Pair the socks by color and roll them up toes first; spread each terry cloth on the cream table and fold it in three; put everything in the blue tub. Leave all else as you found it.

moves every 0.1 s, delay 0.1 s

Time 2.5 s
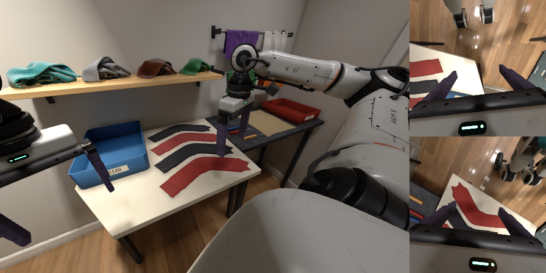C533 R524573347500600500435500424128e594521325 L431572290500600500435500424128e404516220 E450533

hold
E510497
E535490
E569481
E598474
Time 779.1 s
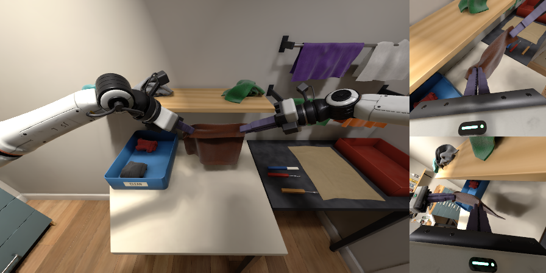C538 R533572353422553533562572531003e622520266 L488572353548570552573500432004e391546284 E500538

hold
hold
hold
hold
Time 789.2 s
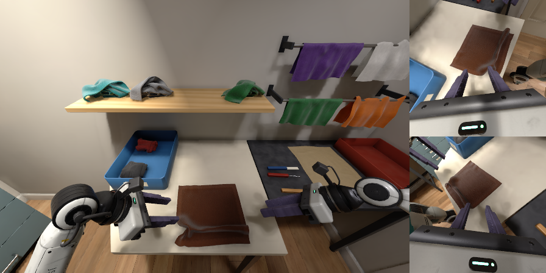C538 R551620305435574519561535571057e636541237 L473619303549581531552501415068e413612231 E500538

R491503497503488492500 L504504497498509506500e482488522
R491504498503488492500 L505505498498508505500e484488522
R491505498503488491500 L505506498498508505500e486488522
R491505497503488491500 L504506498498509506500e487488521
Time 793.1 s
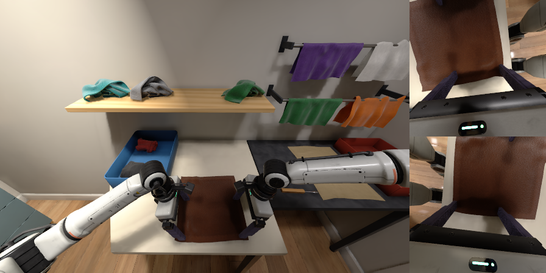C538 R533642309477597500501500600125e610541283 L481642308523597500499500400128e406594267 E500538

R501504509 L500504511
R501503507 L500504508
R501503505500500499500 L499504505
hold
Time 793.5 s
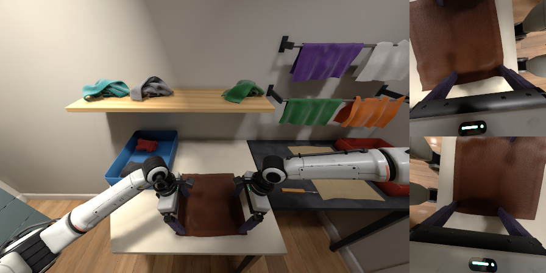C538 R532642312477597500501500600125e609542284 L481642312523597500499500400128e407594269 E500538

hold
hold
R501496501 L499496501
R501488501 L499489502
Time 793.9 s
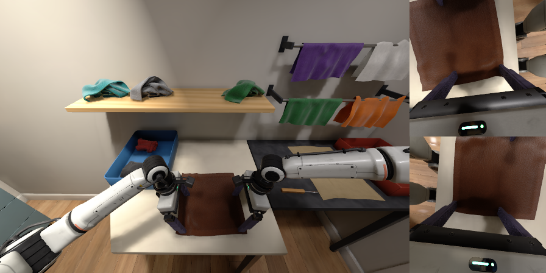C538 R532642313478597500501500600125e608542285 L481642312523597500499500400128e407594269 E500538

R500481503 L500482504
R500478506500501500500 L500477506
R500480514 L498479513500500501500
R499484520 L497483520
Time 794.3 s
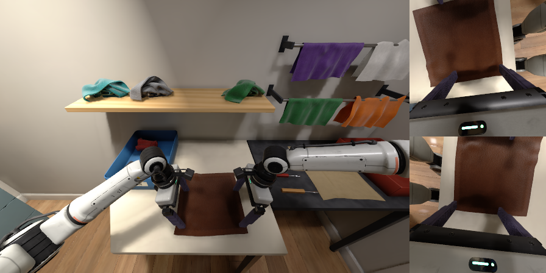C538 R533633315478597500501500600125e610538284 L481633314523597500499500400128e407591272 E500538

R499491514 L498491514
R500497505 L499497505
L500500500
R500500500
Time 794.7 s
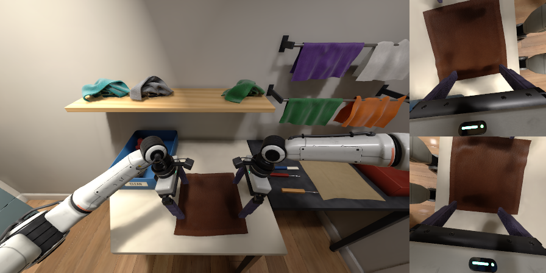C538 R533630319478597500501500600125e608537284 L480630319522598500499500400128e409588276 E500538

Re500497500
hold
R499497508500500500492 L499497508500500500492
R498491522 L496491522500500499500
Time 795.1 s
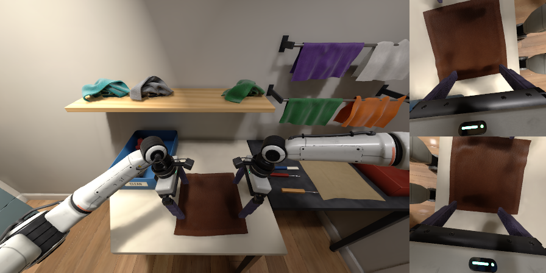C538 R532630320478597500501500600125e608536285 L480630319522598500499500400128e409588276 E500538

R498490531501499500500 L495489531
R499494533 L496494532500500500492
R500499533500500500492e485502510 L497499532e512492512
R500503533500501500492e483504511 L496502533501500500492e513493511
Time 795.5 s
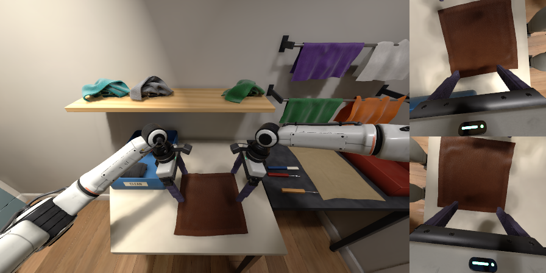C538 R532626333478597500501500600113e604536288 L478627332522597499499500400114e412583281 E500538

R499506533501500500492e482507511 L496505533
R499507532501500500492 L497508531501500500492
R500510527501500500492 L498511526
R500514521501500500492 L498514520500499500492
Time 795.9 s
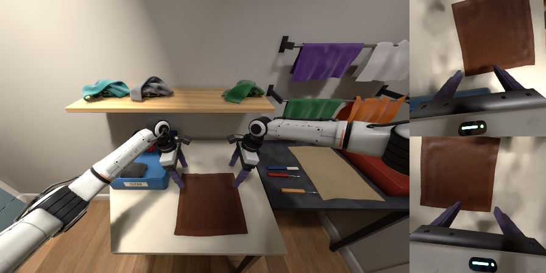C538 R532629347477597500501500600097e595540293 L477630346523597499499500400098e418580286 E500538

R500517514501500500492 L499516514
R500518508501501500492 L499517508501500500492
R500513504500500500492 L500513503
R500506501500500500492 L500506501501500500492
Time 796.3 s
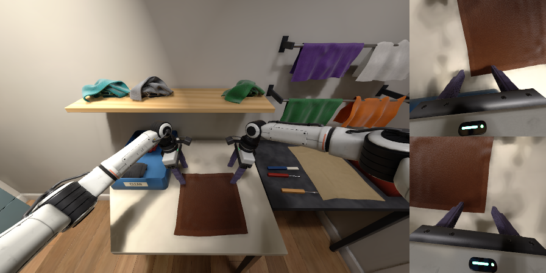C538 R532637352477597500501500600081e590545295 L476637351523597499499500400082e422579288 E500538

R500501500501500500492 L500501500
R500500499501500500492 L499500500500500500492
R500499500500500500492
R501500501500500500492 L500500500500500500492
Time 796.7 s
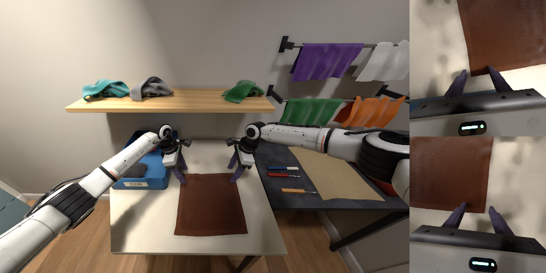C538 R531637352477597501501499600065e589546295 L476638352523597500499500400066e422579288 E500538

R500500501500500500492
R500500500500500500492 L500500500500500500492
R500500499500500500492
R500500500500500500492 L500500500500500500492
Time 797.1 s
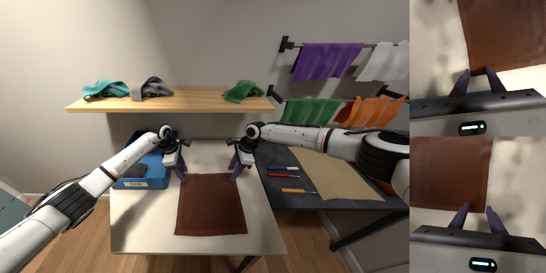C538 R532637353477597501501500600049e589546295 L476638352523597500499500400050e422579288 E500538

R500500500500500500492
R500500500500500500492 L500500500500500500492
R500500500500500500492
R500500500500500500494
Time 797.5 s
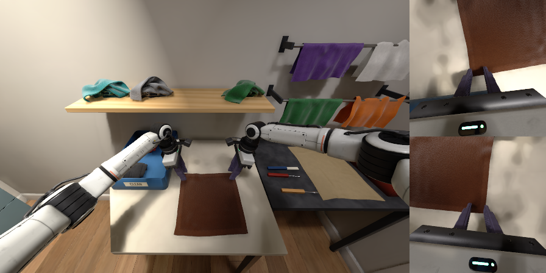C538 R532637352477597501501500600033e589546295 L476637352523597500499500400034e422579288 E500538

R500502500 L500501500
R500505500 L500505501
R500508501 L500508501
R500509501 L501509501500500500497
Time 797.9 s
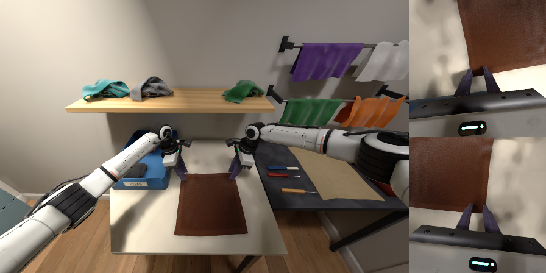C538 R532639353477597501501500600031e589547295 L476639352523597500499500400034e422579288 E500538

R500507500 L500507501
hold
R500500500499501499500
R500500500 L500500500
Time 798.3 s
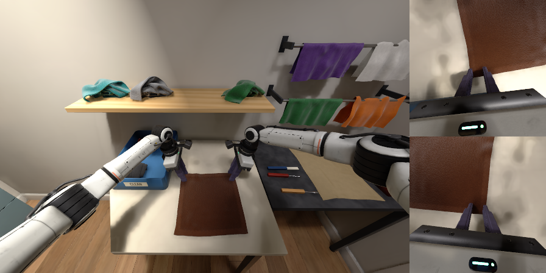C538 R532641353477597500501500600031e588549295 L476641352523597500499500400031e423580288 E500538

R500500500500500500500
hold
R500500500
hold
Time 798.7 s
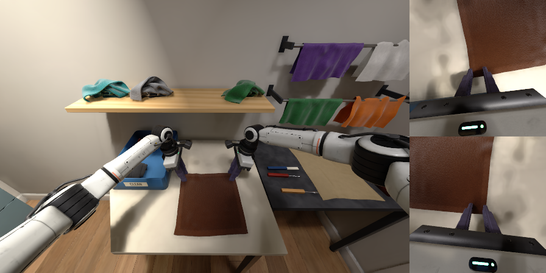C538 R532641353478597500501500600031e588549295 L476641352523597500499500400031e423580288 E500538

hold
R500501500 L500501500
R500503500 L500503500
R500504500 L500505500
R500504500 L500505500
R500504500 L500505500
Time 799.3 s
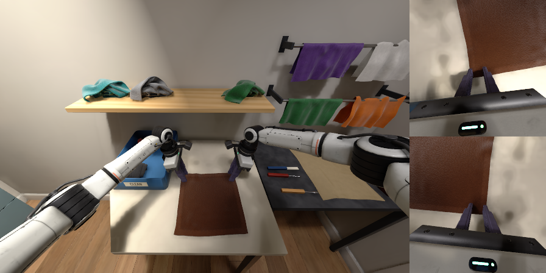C538 R532642353478597500501500600031e587549296 L476642352523597500499500400031e423580288 E500538

R500506500 L500507500
hold
hold
R500506500500500500497 L500507500500500501497
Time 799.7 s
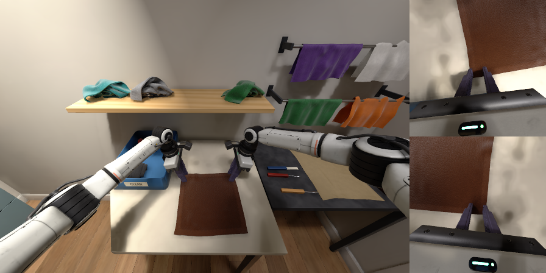C538 R532642353478597500501500600031e587550296 L476642353523597500499500400031e423580288 E500538

R500505500500500500508 L500506500500499501508
hold
hold
R500505500500500500497
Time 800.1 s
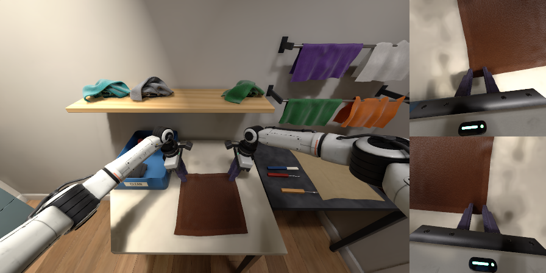C538 R532642353478597500501500600028e587550296 L476642353522598500499501400028e423580288 E500538

L500506499500500500497
hold
R500505500500500500508
L500506500499500500497
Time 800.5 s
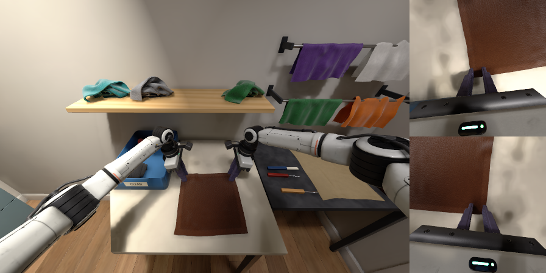C538 R532642353478597500501500600026e587550296 L476642353522598501499501400025e423580288 E500538

R501505500500500500497
L499507499499500500497
hold
R500506500499500500508 L499506499500500500497
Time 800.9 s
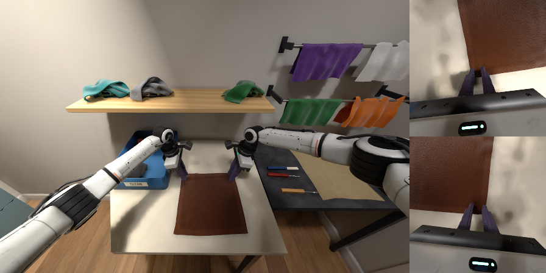C538 R532642353477597501501500600023e587550296 L476642353522597500499500400020e423580288 E500538

R501506500500500500497
L499507500499500500497
hold
L499507499499500500497
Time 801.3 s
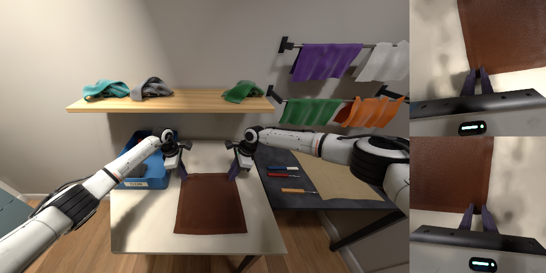C538 R532642353477597501501499600024e587550296 L476642353523597500499500400015e423580288 E500538

hold
R501505499499500500497 L499507499500500501497
hold
R500506500500500499497 L499507499499500500497
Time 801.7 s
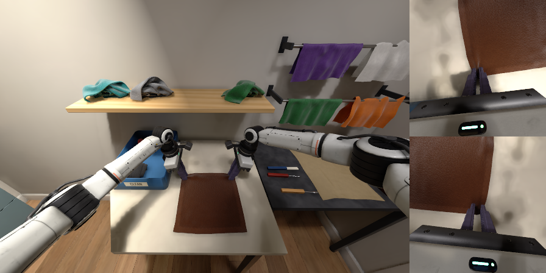C538 R532642353477597500502500600017e587550296 L476642353522597501499501400010e423580288 E500538

hold
R501505500500500500497
hold
R501506500500500500497
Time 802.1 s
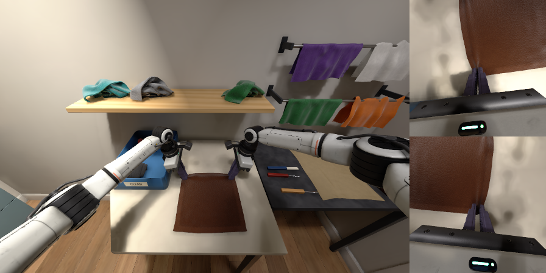C538 R531642353477597501502500600011e587550296 L476642353523597500499501400006e423580288 E500538

L499507499500500501508
R501506500499500500497
L499507499499500500500
hold
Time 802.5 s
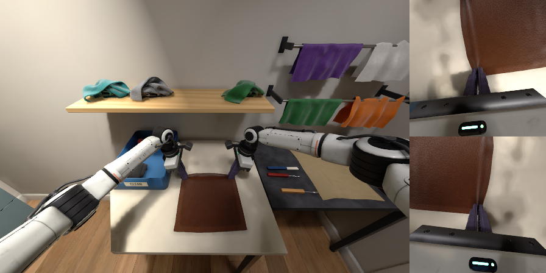C538 R531642353477597500502500600004e587550296 L476642353522597501499501400006e423580288 E500538

hold
hold
R501506500500500499508
hold
hold
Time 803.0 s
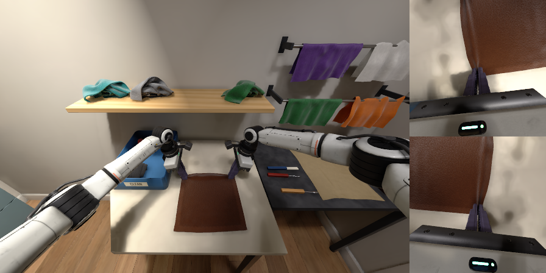C538 R531642353477597500501500600004e587550296 L476642353523597501499501400006e423580288 E500538

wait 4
R501506500500500500504 L499507499499499500504
hold
hold
L499507499499500501504
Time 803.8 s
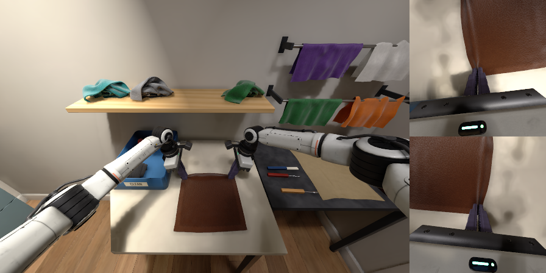C538 R531642353477597501501500600005e587550296 L476642353523597501499501400005e423580288 E500538

hold
hold
hold
Le497499501
L500507500e492490504
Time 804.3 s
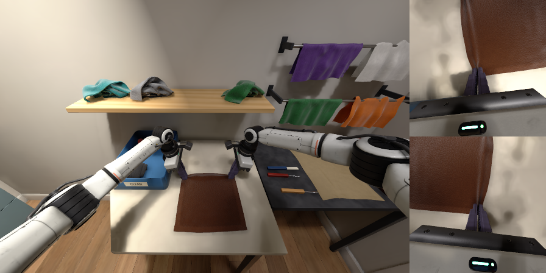C538 R531642353477597500501500600004e587550296 L476642353522597501499501400005e423580288 E500538

Le490485506
Le491484506
Le490483505
Le492481506
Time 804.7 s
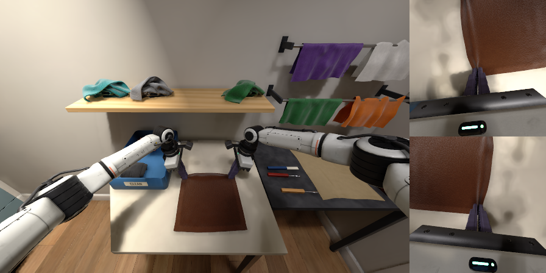C538 R532642353477597501501500600004e587550296 L476642353522598501499501400005e419574291 E500538

L499507499e491477507
Le494480506
Le497482506
Le498481505
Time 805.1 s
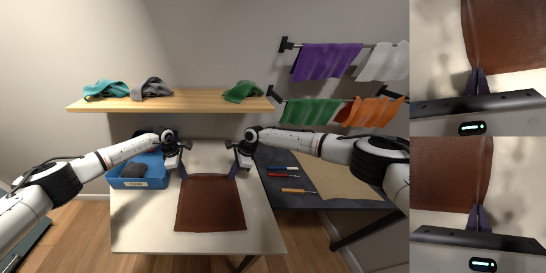C538 R531642353477597501501500600004e587550296 L476642353522598501499501400005e416565294 E500538

Le501481506
Le502481505
Le503483505
hold
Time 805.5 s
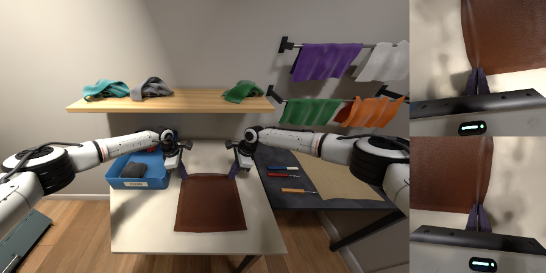C538 R531642353477597500501500600004e587550296 L476642353522597501500501400005e416556296 E500538

hold
hold
R501502499501500500500 L499503498501501500500
R501497499502500500500 L499498497502501500500
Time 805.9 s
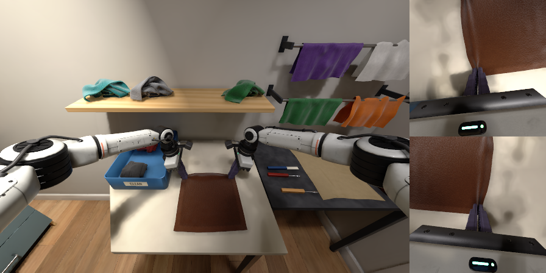C538 R531642353477597500501500600004e587550296 L476642353522597501500501400005e417553297 E500538

R501492497504499499500 L499492496504500500500
R501486495507499499500 L499486495506500500500
R501484492509500500500 L499485491508500500500
R501487490510500500500 L500486489510500500500e478483492
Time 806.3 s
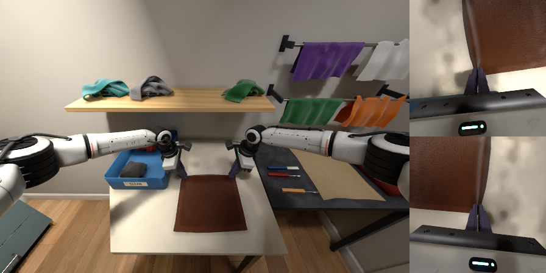C538 R532638351478597507500493600004e593546294 L476638351522597507499507400005e411549295 E500538

R501490488511500500500 L500490488511500500500e479484491
R501492487510500500500 L500492487510500500500
R501493486510500500500 L500494485510500500500
R501495484510500500500 L500495484510500500500
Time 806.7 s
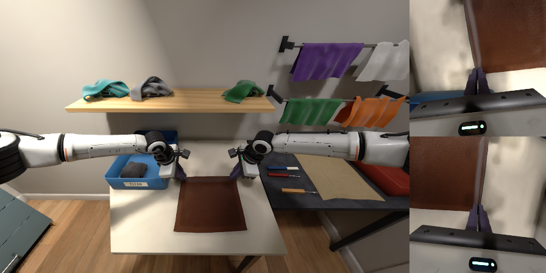C538 R532634346478595523501477597004e602540289 L476634346523595522499523403005e402544292 E500538

R501497484510500500500 L500497484510500500500
R501500484510500500500e515511488 L500499484509500500500e493501495
R501503484509500500500e516521486 L500503484509500500500e490506493
R501505485509500500500e516532483 L500505485509500500500e490511492
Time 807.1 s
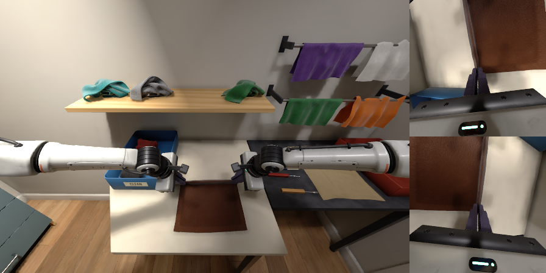C538 R532631339478590537501462593004e609540284 L476632338523590536499537407005e397542288 E500538

R500506486509500500500e514539480 L500506485509500500500
R501509487508500499500e512542478 L500508486508500500500
R502511489507500499500e508536480 L500510488506500500500
R501512490505500500500e505528483 L500513490505500500500
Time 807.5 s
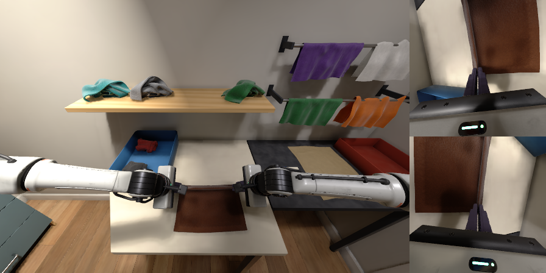C538 R532635333478585548500451587004e615557275 L476635332523585548499549413005e393548285 E500538

R501511493503500500500e503520487 L500512493504500500500
R501509495502500500500e501514491 L500509495
R501506497 L499505497
hold
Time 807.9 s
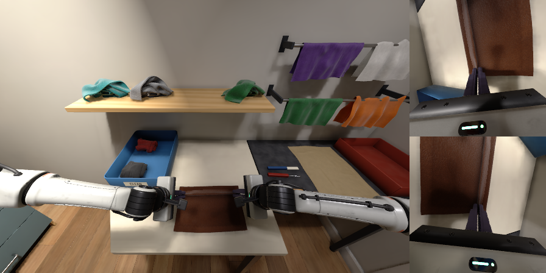C538 R533639329478582552500446584004e617566269 L477639328523582552499554416005e393553284 E500538

hold
R500500500500500499527 L500501500500500500527
hold
hold
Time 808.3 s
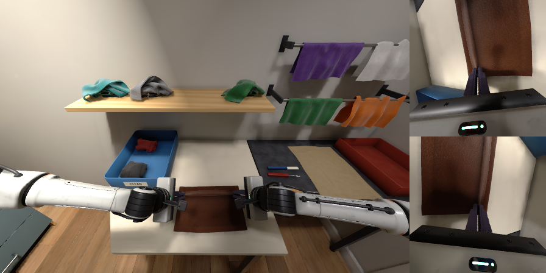C538 R533639329478582553500446584004e617566269 L477639328524582552499554416005e393553284 E500538

hold
hold
hold
hold
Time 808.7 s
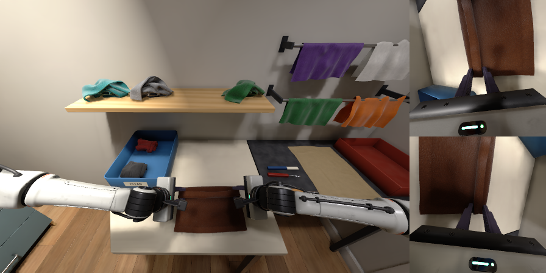C538 R533638330478582553500445584031e617566270 L477639328524582553499555416031e392553284 E500538

hold
hold
R500504495499501501500 L499504495
R500503490498501501500e502505494 L499503490498500501500
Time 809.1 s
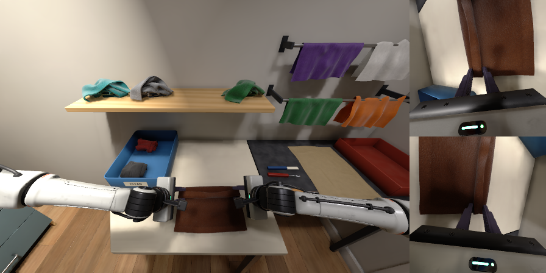C538 R533638330478582553500445584031e617566270 L477639328524582553499555416031e392553284 E500538

R500502485497500501500e503508490 L499502485497500501500
R500501482495500500500e503509490 L500501481495500500500
R500499480493500500500e502507492 L500499480493500500500
R500496481492500500500e502504494 L500496481492500500500
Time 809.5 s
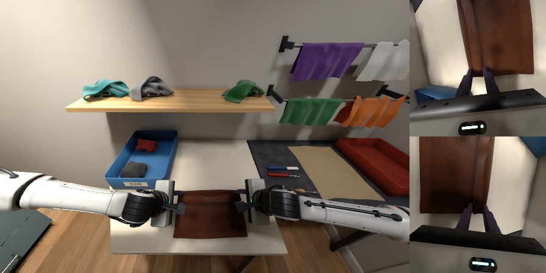C538 R533639324478584550501449586031e618569266 L476639323523584550499551414031e392553283 E500538

R501492482490500500500e501502497 L500492482490500500500
R500491482488500500500e500502499 L501490482488500500500
R500493482487500500500 L501492482487500500500
R500495481487500500500 L500496481486500500500
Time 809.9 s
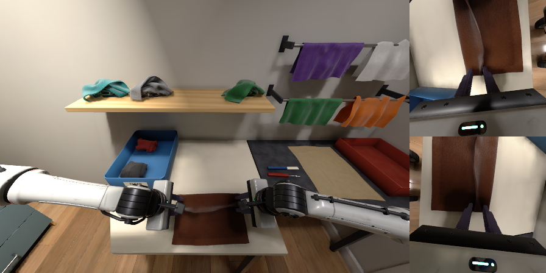C538 R533636316478590537502462593031e618570264 L476636314523590537499538407032e391548284 E500538

R500497480486500500500 L500498480486500500500
R500500479486500501500 L500499479486500501500
R500501481486500501500 L500501480486500501500
R501501483486500500500 L500502482486500500500
